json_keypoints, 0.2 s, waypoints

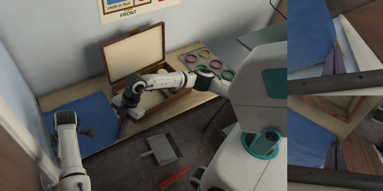R 497 150 840, 0 39 -92, -100 -6 -3, 3. L 582 367 838, 16 20 -97, -83 55 -3, 2. Base. Camera 129 434 1652, 41 -48 -77, -75 -67 2
{"right": {"points": [496.8, 103.5, 950.0, 508.5, 151.0, 839.9, 485.9, 149.6, 839.2]}, "left": {"points": [562.2, 342.8, 953.9, 572.3, 373.1, 837.7, 591.0, 360.7, 838.2]}, "base": [0.0, 0.0, 0.000]}

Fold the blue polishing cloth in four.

{"right": {"points": [495.7, 103.4, 950.9, 508.0, 151.1, 840.8, 483.3, 149.5, 840.1]}, "left": {"points": [561.0, 343.4, 954.7, 570.4, 373.8, 838.4, 589.6, 361.2, 838.9]}}
